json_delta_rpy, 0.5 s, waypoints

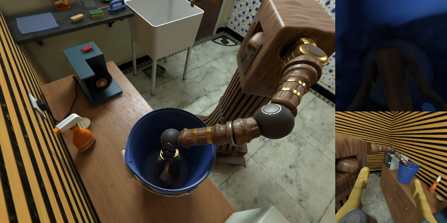R 408 -88 419, -33 94 -7, 94 32 -8, 100. L 452 600 35, -5 27 -96, 98 19 0, 72. Camera 482 793 745, 1 -58 -82, -99 -14 8

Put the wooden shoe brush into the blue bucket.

{"right": {"rotation": {"roll": 0.0, "pitch": -0.1, "yaw": -0.1}}, "left": {"position": {"x": 1.1, "y": 0.6, "z": 193.3}}}
